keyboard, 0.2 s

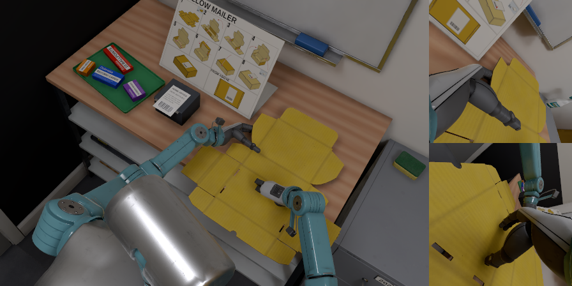R 236 1214 612, 19 93 32, -82 -3 57, 76, tips 13 0 124, 19 91 125, 4 92 125. L 201 1183 800, 93 18 -34, -24 -42 -88, 96, tips 15 12 123, 21 -107 124, 4 -107 125. Base. Camera 1991, 4 83 55, 100 -4 0

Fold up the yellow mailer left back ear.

R> x2 thumb 1 1 0 index 1 0 0 L> d7 r14 s11 i1 e2
